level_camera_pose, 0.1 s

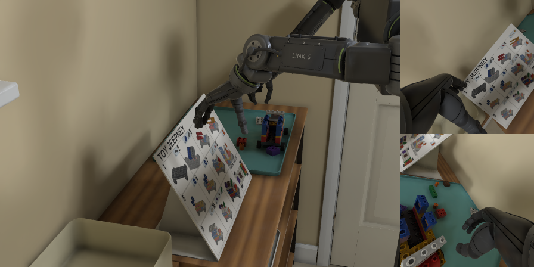R 205 658 1729, -2 100 0, -98 -2 -18, 28, tips 13 19 105, 20 59 106, 6 59 105, -8 34 55, -18 32 50. L 44 451 1037, 0 100 0, 88 0 -48, 81, tips 13 10 103, 18 -89 104, 3 -90 105, -11 -90 102, -24 -88 86. Base. Camera 1570, 0 41 91, 100 1 0
R551664682498600500402498482028t500500500i500500500m500500500r500500500l500500500 L511613509500600500588500452081t500500500i500500500m500500500r500500500l500500500 B500500500

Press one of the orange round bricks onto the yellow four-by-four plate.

R550664682497600501401497489027r500500501
